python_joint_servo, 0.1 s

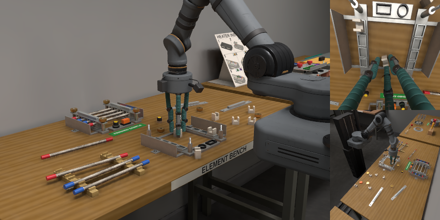R joints 2 2 36 114 -9 35 -58, 560 -24 28, -1 0 -100, -72 70 1, 31. Torso joints 741. Base. Camera -299 936 487, 66 -69 -29, -72 -69 -1
arm.servo_j([0.029, 0.030, 0.637, 1.986, -0.150, 0.608, -1.020])
arm.gripper.move(0.031)
torso.move(0.741)
base.move(0.000, 0.000, 0.000)

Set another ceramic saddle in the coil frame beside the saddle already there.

arm.servo_j([0.029, 0.031, 0.651, 1.989, -0.145, 0.587, -1.016])
